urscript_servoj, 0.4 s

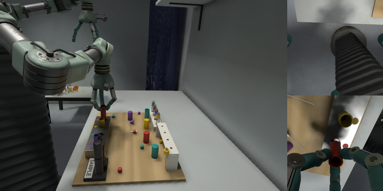R joints 26 63 -33 122 110 -123 -48, 366 -368 101, -1 0 -100, -70 72 1, 16, tips 0 -15 146, 15 9 146, -14 8 146. L joints 106 10 -85 92 -114 119 -46, 452 -25 360, 0 0 -100, 0 -100 0, 142, tips 0 82 147, 71 -41 147, -71 -41 147. Torso joints 481. Base. Camera 76 -1011 400, 58 74 -33, 79 -61 4
servoj([0.4578, 1.1021, -0.5713, 2.1220, 1.9280, -2.1511, -0.8438]) # right
rq_move(225) # right
set_thumb([0.000, -0.015, 0.146]) # right
set_index([0.015, 0.009, 0.146]) # right
set_middle([-0.014, 0.008, 0.146]) # right
servoj([1.8493, 0.1679, -1.4881, 1.6096, -1.9954, 2.0778, -0.8042]) # left
rq_move(0) # left
set_thumb([0.000, 0.082, 0.147]) # left
set_index([0.071, -0.041, 0.147]) # left
set_middle([-0.071, -0.041, 0.147]) # left
set_torso([0.481])
set_base([0.000, 0.000, 0.0000])

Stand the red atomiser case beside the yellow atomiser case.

servoj([0.4268, 1.0863, -0.5612, 2.1027, 1.8906, -2.1294, -0.8760]) # right
rq_move(252) # right
set_thumb([0.000, 0.000, 0.138]) # right
set_index([-0.004, -0.002, 0.134]) # right
set_middle([0.005, -0.003, 0.134]) # right
set_base([0.000, 0.000, -0.0003])
